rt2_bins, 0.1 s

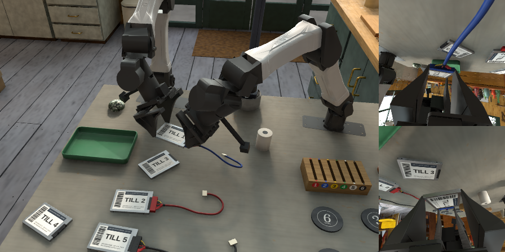R 334 -218 99, 14 52 -84, -97 24 -1, 69. L 366 -109 98, -17 -67 -72, 97 -26 1, 45. Camera 1034 53 687, -76 -20 -62, -25 97 0

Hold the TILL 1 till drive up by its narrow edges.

0 127 128 128 127 129 128 55 127 127 128 129 128 128 137
